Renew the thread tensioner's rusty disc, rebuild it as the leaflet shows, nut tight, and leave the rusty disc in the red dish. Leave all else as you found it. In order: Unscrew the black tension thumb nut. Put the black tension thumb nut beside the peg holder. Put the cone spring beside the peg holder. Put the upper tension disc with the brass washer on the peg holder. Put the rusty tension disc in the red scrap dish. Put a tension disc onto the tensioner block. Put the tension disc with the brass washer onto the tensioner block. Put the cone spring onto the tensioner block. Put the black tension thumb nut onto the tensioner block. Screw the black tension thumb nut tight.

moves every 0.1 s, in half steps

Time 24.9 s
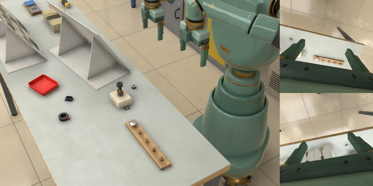C541 R509717602500600500551500414110e503654674 L543700528500600499551499414110e608658499

hold
R506498506 L506500500500510500500
R513498515 L516502499500524500500
R527496532 L533506498502534499500
R543494551 L551510497500536500500
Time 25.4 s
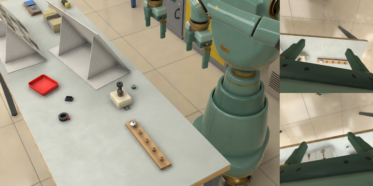C541 R513717607500600500551500414110e503654677 L548701527500600500534500406110e611660497

R553492561 L570512495501536502500
R554492565 L586516494500536500500
R544494553 L592518494499536498500
R530494535 L594520494499536498500
R516498518 L586518492500536500500
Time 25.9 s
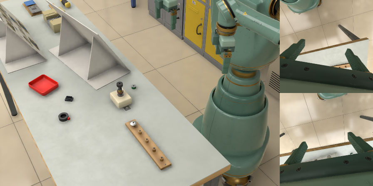C541 R524715621500600500551500414110e505653690 L572706526499600500499500400110e631666491

L573514494501536497500
L555510495501536497500
L535506498499536498500
R501498502 L519504500499526498500
hold
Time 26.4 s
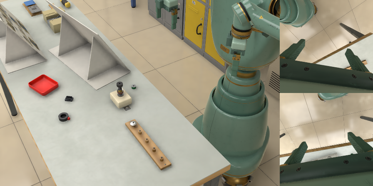C541 R524715621500600500551500414110e505653690 L583708525500600500470500404110e644669490

L502500499500502500500
hold
hold
hold
B503500498
B506500496
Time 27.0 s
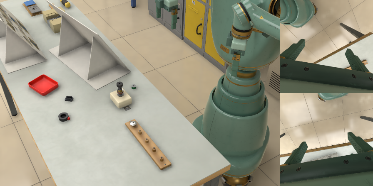C541 R524715621500600500551500414110e505653690 L583708525500600500470500405110e643669490

L498500501 B508500494
B510499492
B512499491
B515499489
B517499487
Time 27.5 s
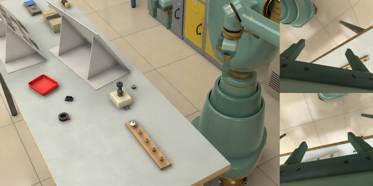C541 R518715622500600500548500412110e501653691 L574708524500600500467500406110e633669486

B519499486
R500500500 B521499484
B523499483
B524499482
B525499481
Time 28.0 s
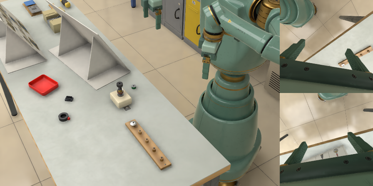C541 R507715623500600500543500410110e495653693 L556708521500600500461500408110e614669481

B527498480
B528498480
B528499479
B528498478
B529498478
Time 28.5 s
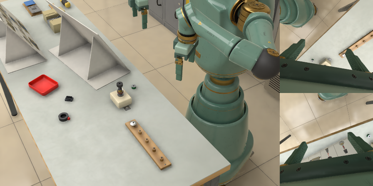C541 R493715625500600500535500406110e487653697 L534708520500600500454500411110e588669475

B529499479
B528498479
B528498479
B528499480
B526499480
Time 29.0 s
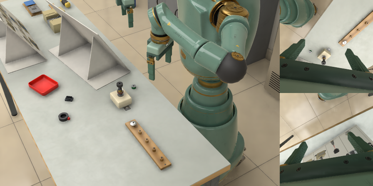C541 R479715629500600500528500404110e478653701 L511708521500600500447500415110e561669472

B525498481
B524498482
B522499483
B521499485
B519499487
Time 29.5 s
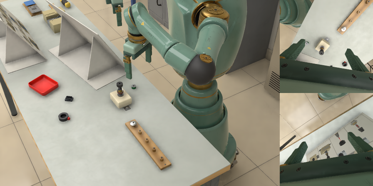C541 R469715633500600500521500402110e472653705 L494708523500600500442500419110e539669471

B516499488
B514499489
B512500491
B510500493
B508500494
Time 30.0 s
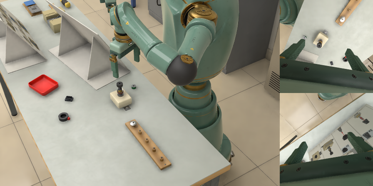C541 R462715636500600500517500401110e468653707 L482708525500600500438500421110e527669470

B505500496
hold
hold
hold
hold
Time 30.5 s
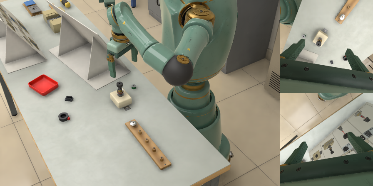C541 R461715636500600500517500401110e468653708 L480708525500600500438500422110e524669470

hold
L497508509500516500500
L493520519500532500460
L485540532500536500460
L477556547500536500460
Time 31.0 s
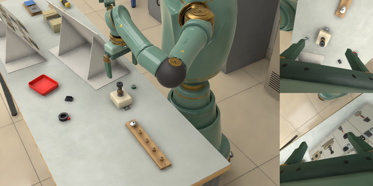C541 R461715636500600500517500401110e468653708 L478715531501600500422500438110e520673472

L476564550500536500500
L478566544501538502500
L488552529501538502500
L495534512501542502460
L499516503501564502466
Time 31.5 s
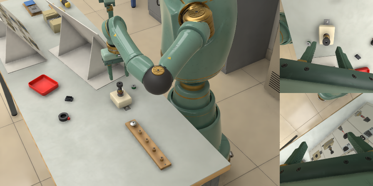C541 R461715636500600500517500401110e468653708 L474728539501600500403500474039e510684478

L501504502501590502500e501530504
L501500502501602502500
L502500499500604500500
L502498499500606500500
L500498500501604502500e500532508
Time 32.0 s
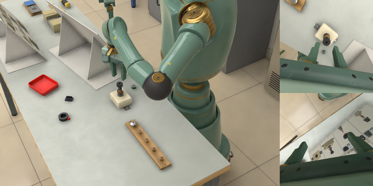C541 R461715636500600500517500401110e468653708 L474728539500600500425500566036e510691479

L500500500501604502500
L500500500500604500500
L500500500500604500500e499504503
L503500501500604500500
L502500499501604502500e500500500
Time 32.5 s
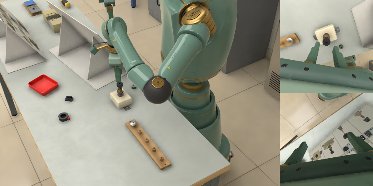C541 R461715636500600500516500401110e468653708 L474729539501600500515500599036e510696481

L502500499501604502500e501496497
L500498500501604502500e501494497
L501498502500606500500e498496501
L502500499500606500500e500500500
L502500499501598502500e502500499
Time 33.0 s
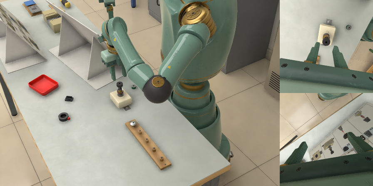C541 R461715636500600500517500401110e468653708 L474729539500600500591500540036e510695480

L500498500501560502500
L500498500
L502500499500502500500
hold
L500502500500500500500
L501512502500510500500
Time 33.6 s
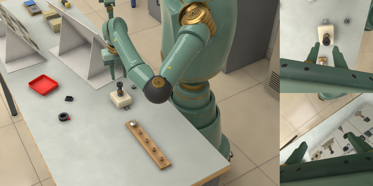C541 R461715636500600500517500401110e468653708 L474729539500600500597500524036e510696480

L501524502500520500500
L500534500500524500500
L500536500500526500500
L501528502500526500500
L503518501500524500500
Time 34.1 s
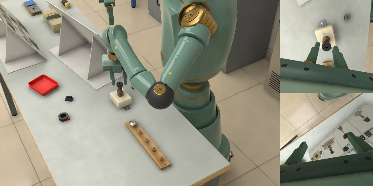C541 R461715636500600500517500401110e468653708 L474737539501600500600499501036e512704482

L502508499501514502500
L500502500
hold
hold
L502498499498500501464
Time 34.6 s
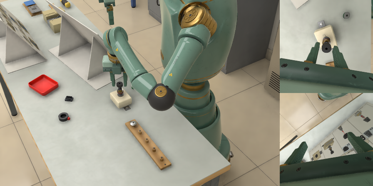C541 R461715636500600500517500401110e468653708 L474738539500600500600500495036e513706482

hold
hold
hold
L500500500502492499500
L500500500501456497500
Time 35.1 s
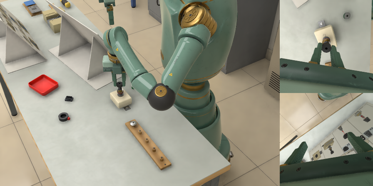C541 R461715636500600500517500401110e468653708 L474738539500600500600500502023e513705482

L500500500499418498500
L500500500500402500500
L500498500500400500500e498480492
L500498500500400500500
L500498500499398498500
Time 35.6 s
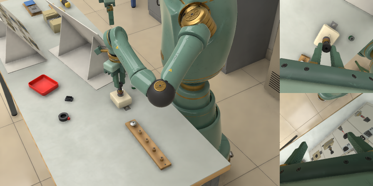C541 R461715636500600500517500401110e468654708 L474738539500600500565500576022e513699480

L500498500499398498500
L500500500499398498500
L500500500499400498500
L500500500500400500500
L500500500500398500500e497486499
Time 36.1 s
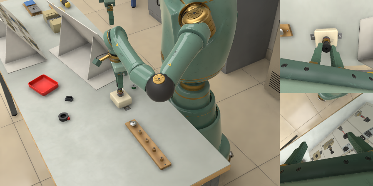C541 R461715636500600500517500401110e468654708 L474738539500600500465500594022e512692478

L500500500499398498500
L500500500499398498500
L500500500500400500500
L500500500500400500500
L500500500499398498500
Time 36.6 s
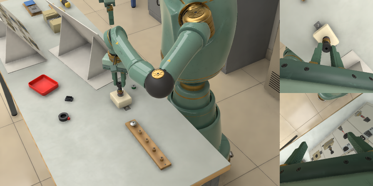C541 R461715636500600500517500401110e468654708 L474738539500600500403500523022e511687477

L500500500499398498500
L500500500501400497500
L500500500501398497500
L500500500499398498500
L500500500499400498500e498490501
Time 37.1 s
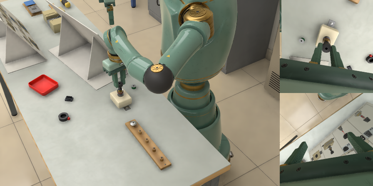C541 R461715636500600500517500401110e468654708 L474738539500600500426500432022e510682477

L500500500500400500500
L500500500500398500500
L500500500500398500500
L500500500502398499500
L501500502502398499500
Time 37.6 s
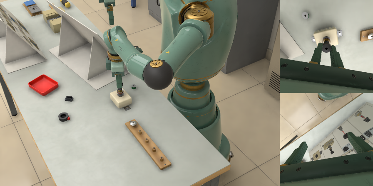C541 R461715636500600500517500401110e468653708 L474738539500600500515500401022e510678477

L501500502502400499500
L501500502502406499515
L501500502502442499513
L500500500500480500500
hold
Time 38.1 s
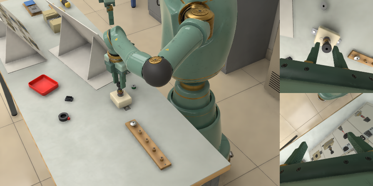C541 R461715636500600500517500401110e468653708 L474738539500600500565500424035e510675477

L502498499500508500500
L502498499500548500500
L500500500500590500500
L500500500500606500500
L503500501500608500500
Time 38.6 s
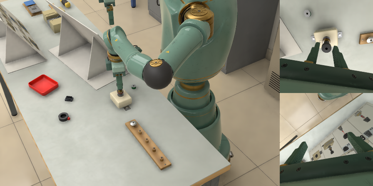C541 R461715636500600500517500401110e468653708 L474738539500600500504500400035e510678477

L503498501500608500500
L500498500500610500500
L500500500501608502500
L500500500501608502500
L502500499500610500500e503524501
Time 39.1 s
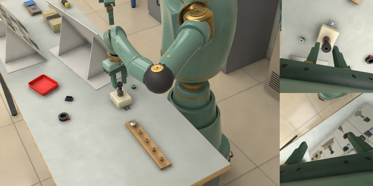C541 R461715636500600500517500401110e468653708 L474738539500600500416500446035e511682477

L500500500500610500500
L500500500501608502500
L503500501501608502500
L502500499498608501500
L500498500498608501500
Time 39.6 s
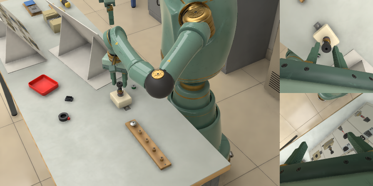C541 R461715636500600500517500401110e468653708 L474738539501600500411501546035e511687477

L500498500501608502500
L502500499501608502500
L502500499500608500500e502526506
L501500502500610500500
L501500502501610502500
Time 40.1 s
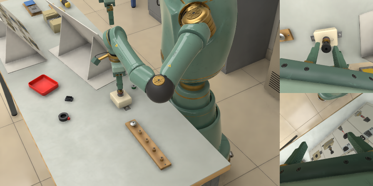C541 R461715636500600500517500401110e468653708 L474738539500600500496500600035e512693479

L502500499501608502500
L502500499500608500500
L500500500500608500500
L500500500501608502500e503530510
L500498500501608502500
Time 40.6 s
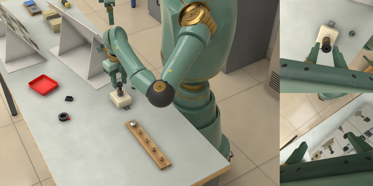C541 R461715636500600500517500401110e468653708 L474738539500600500584500554035e513700480

L500498500501608502500
L502500499500602500500
L503500501498562501500
L500500500498520501500
L500500500500502500500
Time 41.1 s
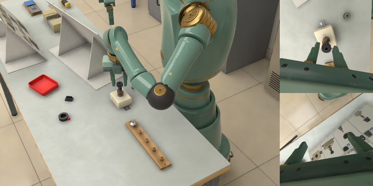C541 R461715636500600500517500401110e468653708 L474738539500600500600500497035e513704482

hold
L502498499500500500465
hold
L500500500
hold
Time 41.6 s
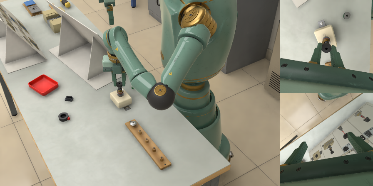C541 R461715636500600500517500401110e468653708 L474738539500600500600500497024e513704482

L500500500500492500500
L500500500500452500500e499494498
L500500500500412500500
L500500500500394500500
L500500500500392500500
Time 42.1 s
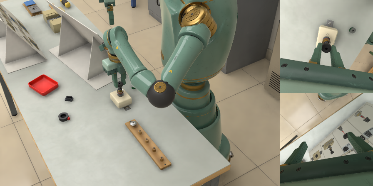C541 R461715636500600500517500401110e468653708 L474738539500600500586500551024e513701481

L500500500499392498500
L500500500499392498500e496480495
L500500500500392500500
L500500500500392500500
L500500500500392500500
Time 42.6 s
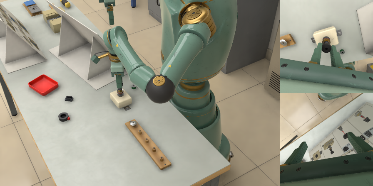C541 R461715636500600500517500401110e468653708 L474738539500600500489500599023e512694479

L500500500500390500500
L500500500499392498500
L500500500499392498500
L500500500500392500500
L500500500500392500500
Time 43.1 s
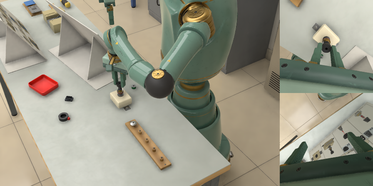C541 R461715636500600500517500401110e468653708 L474738539500600500408500540023e511687477

L500500500500390500500e499490498
L500500500500390500500
L500500500499392498500
L500500500501392497500
L500500500502392499500
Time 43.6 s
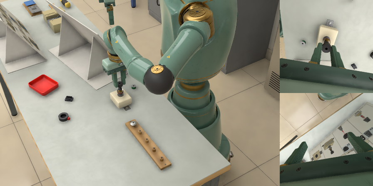C541 R461715636500600500517500401110e468653708 L474738539500600500420500441023e511683477

L500500500500392500500
L500500500499392498500
L500500500499390498500
L500500500500390500500
L500500500500392500500
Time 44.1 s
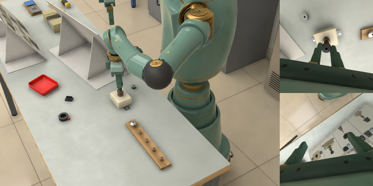C541 R461715636500600500517500401110e468653708 L474738539500600500511500401023e510678477

L500500500500392500500
L501500502500398500514
L501500502500438500512
L500500500500480500500
hold
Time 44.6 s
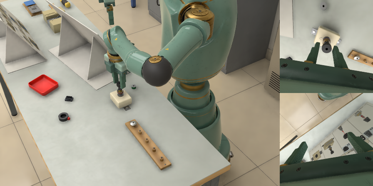C541 R461715636500600500517500401110e468653708 L474738539500600500565500424035e509675477

L502500499500508500500
L502500499500546500500
L500498500501588502500
L500498500501606502500
L503500501500608500500
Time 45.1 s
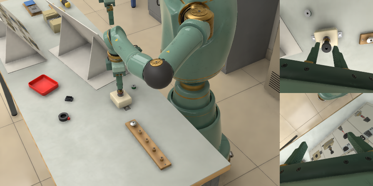C541 R461715636500600500517500401110e468653708 L474738539500600500505500400035e510677477

L503500501500610500500
L500500500500610500500e501524502
L500500500498608501500
L500500500501608502500
L500500500501608502500
